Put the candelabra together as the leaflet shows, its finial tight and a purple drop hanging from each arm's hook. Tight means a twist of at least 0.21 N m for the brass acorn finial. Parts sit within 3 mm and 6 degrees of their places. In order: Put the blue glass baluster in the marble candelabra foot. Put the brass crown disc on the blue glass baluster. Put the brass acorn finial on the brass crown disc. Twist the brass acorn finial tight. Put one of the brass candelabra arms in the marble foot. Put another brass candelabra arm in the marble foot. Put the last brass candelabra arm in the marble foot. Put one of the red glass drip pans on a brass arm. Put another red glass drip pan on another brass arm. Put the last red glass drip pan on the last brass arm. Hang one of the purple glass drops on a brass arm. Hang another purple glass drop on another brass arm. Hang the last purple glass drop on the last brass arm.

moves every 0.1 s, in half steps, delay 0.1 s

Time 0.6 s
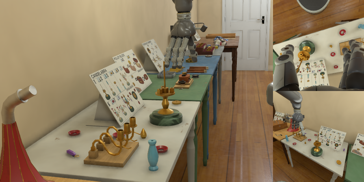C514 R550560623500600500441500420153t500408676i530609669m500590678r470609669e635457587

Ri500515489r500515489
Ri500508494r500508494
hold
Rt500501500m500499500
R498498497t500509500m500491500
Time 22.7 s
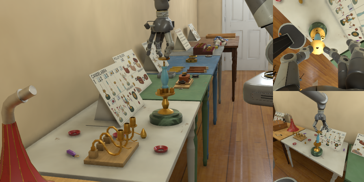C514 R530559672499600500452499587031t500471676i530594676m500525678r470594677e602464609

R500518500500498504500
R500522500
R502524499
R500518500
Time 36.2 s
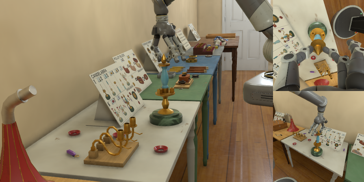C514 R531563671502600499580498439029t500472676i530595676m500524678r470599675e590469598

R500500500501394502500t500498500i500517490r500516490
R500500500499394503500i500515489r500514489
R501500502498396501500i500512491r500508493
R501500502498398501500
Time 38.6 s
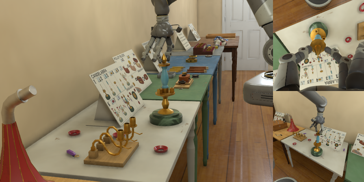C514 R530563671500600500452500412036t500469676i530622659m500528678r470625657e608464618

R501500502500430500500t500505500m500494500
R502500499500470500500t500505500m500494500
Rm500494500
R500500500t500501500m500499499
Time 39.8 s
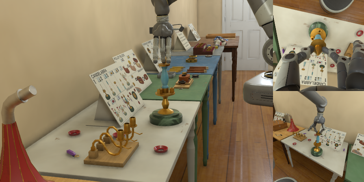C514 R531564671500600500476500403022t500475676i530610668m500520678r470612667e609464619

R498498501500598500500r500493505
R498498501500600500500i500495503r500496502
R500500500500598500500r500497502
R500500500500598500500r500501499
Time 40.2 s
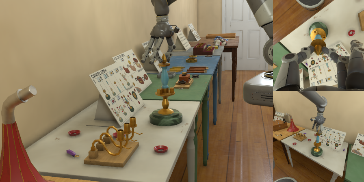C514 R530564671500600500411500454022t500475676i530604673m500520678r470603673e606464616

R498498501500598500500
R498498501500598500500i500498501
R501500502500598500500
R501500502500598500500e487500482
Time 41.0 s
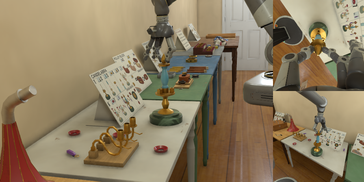C514 R530564672500600500443500582022t500475676i530601674m500520678r470603674e602464611

R501498502500598500500
R503500501502600499500
R502500499502602499500
R502498499500602500500
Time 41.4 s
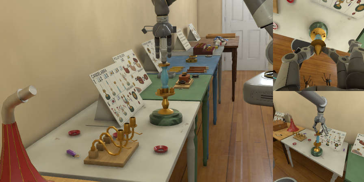C514 R531564672500600500526500597022t500475676i530600674m500520678r470603674e600465608

R502498499500602500500
R502500499500602500500
R502500499500602500500
R502498499500604500500
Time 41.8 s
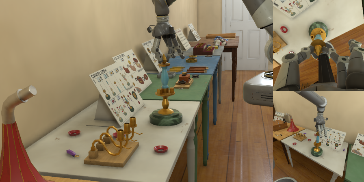C514 R531564672500600500587500549022t500475676i530600674m500520678r470603674e597465605

R502498499500602500500
R502500499500602500500
R500500500500602500500
R500498500502602499500
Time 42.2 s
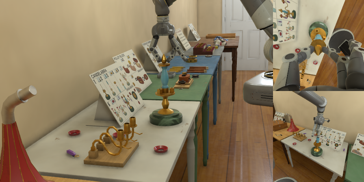C514 R531564671500600500596500471022t500475676i530600674m500520678r470603674e594466601

R499498498502604499500
R499500498500606500500
R500498500500586500500
R500498500500542500500
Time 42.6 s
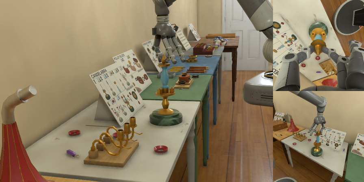C514 R531564671500600500555500417022t500475676i530600674m500520678r470603674e590468597

R500498500500510500500
hold
hold
hold
hold
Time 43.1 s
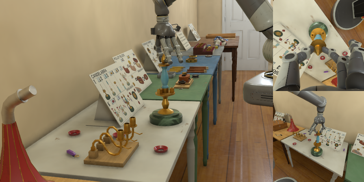C514 R531564671500600500546500411022t500475676i530600674m500520678r470603674e589469596

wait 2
R500496500t500506498m500491497r500503498
R500494500500498500500t500501500m500499500r500501500
R500494500500488500500t500499500m500501500
R502496499500470500500t500497500m500502500
R503498501500436500500t500496499m500503499
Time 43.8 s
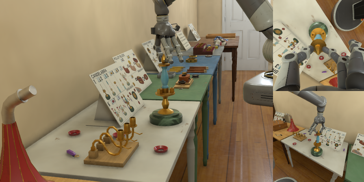C514 R531563671500600500556500417026t500473676i530600674m500522678r470603673e590468596

R503500501500408500500t500494500i500506497m500507500r500505497
R501502502500396500500i500514491r500513491
R501500502500394500500t500498500i500518487m500505500r500516488
R501500502500396500500i500516488r500513490
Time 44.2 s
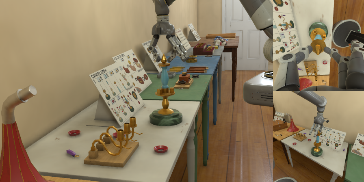C514 R531563672500600500598500479037t500468676i530611668m500529678r470613667e594466601

R498500501498396501500i500512491r500510491
R500500500498398501500i500508494r500507494
R501500502500398500500
R500500500500398500500
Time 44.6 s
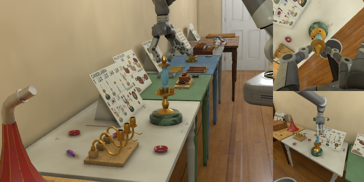C514 R531563672500600500588500548038t500469676i530624658m500529678r470623658e597465604

R498500501500400500500
R498500501500400500500
R498500501500398500500
R500500500500398500500
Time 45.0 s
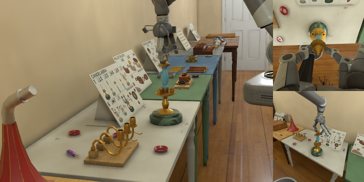C514 R531563672500600500528500596038t500469676i530624657m500529678r470624657e600465608

R500500500498400501500
R500500500498400501500
R500500500500398500500
R499500498500398500500
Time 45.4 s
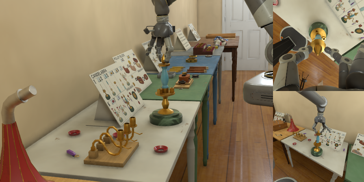C514 R531564672500600500442500582038t500469676i530624657m500529678r470624657e603464612

R499498498500400500500
R500498500500400500500
R500500500500400500500
R500500500500402500500
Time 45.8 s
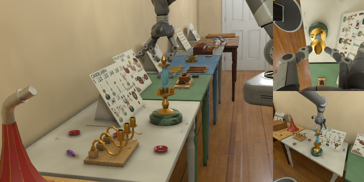C514 R530563672500600500404500526038t500469676i530624657m500529678r470624657e604464614

R500500500500402500500
R502500499500402500500
R501500497500404500500
R499500498500404500500
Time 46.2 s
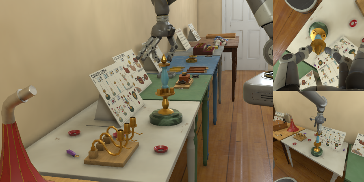C514 R530563671500600500412500452038t500469676i530624657m500529678r470624657e607464616

R500500500500404500500
R501500502500404500500t500504500m500495500
R503500501500404500500
R502500499500416500500t500504500
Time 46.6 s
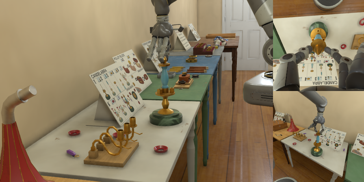C514 R531563671500600500469500405035t500470676i530624657m500528678r470624657e608464619

R500500500500454500500t500504500m500495500
R500500500500486500500t500504500m500495500
Rt500504500m500495500
Rt500499500m500499500
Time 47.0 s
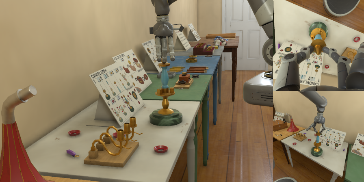C514 R531563671500600500499500400025t500474676i530624657m500522678r470624657e609464620

Rt500503499m500495498r500499501
Rt500507498i500496503m500488496r500493506
Rt500512496i500492507m500483493
Ri500492507m500484494r500492506
R500500500500512500500t500512496i500492506m500483494r500492506
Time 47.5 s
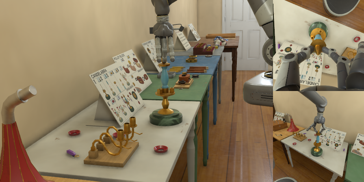C514 R531564671500600500499500400022t500475675i530619662m500520677r470618663e609464620

R500500500500550500500i500492506r500492506
R497498499500584500500i500492505r500492505
R498498501500598500500i500492505r500492505e486500483
R498500501500600500500i500493505r500492505
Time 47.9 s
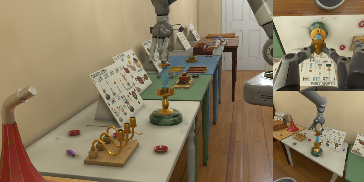C514 R531564671500600500447500415022t500475675i530608669m500520678r470608669e608464618

R498500501502602499500i500492505r500492505
R498500501500602500500i500495503r500492505
R498500501500602500500i500500499r500494503
R499500503500600500500i500500499
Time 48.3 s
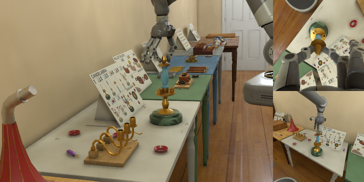C514 R530564671500600500405500469022t500475675i530602674m500520678r470600674e606464616

R499500503500600500500i500498501r500498501
R501500502500600500500i500494503r500497501
R501500502500602500500
R501500502500602500500
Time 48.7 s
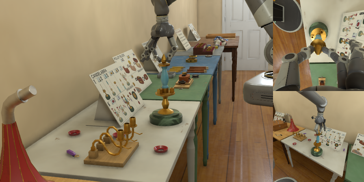C514 R530564672500600500416500554022t500475675i530598675m500520678r470596676e603464613

R501500502500602500500i500497501r500499500
R501500502500600500500
R501500502500600500500
R501500502500600500500
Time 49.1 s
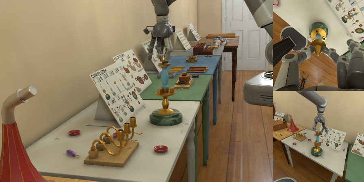C514 R531564672500600500479500598022t500475675i530595676m500520678r470594676e601464610

R503500501502602499500
R503500501502602499500
R503500501500600500500
R502500499500600500500
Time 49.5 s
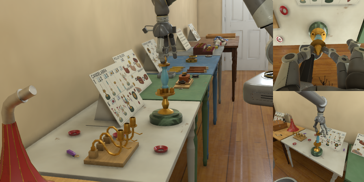C514 R531564672500600500546500589022t500475675i530595676m500520678r470594676e600465608

R502500499500602500500
R502500499500602500500
R502500499500600500500
R502500499500600500500
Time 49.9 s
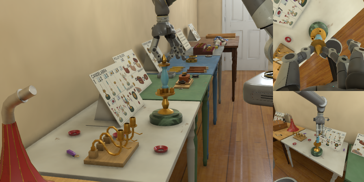C514 R531564672500600500598500521022t500475675i530595676m500520678r470594676e596466604

R502500499500602500500
R502500499500604500500e476510475
R500500500502604499500
R499500498501606497500
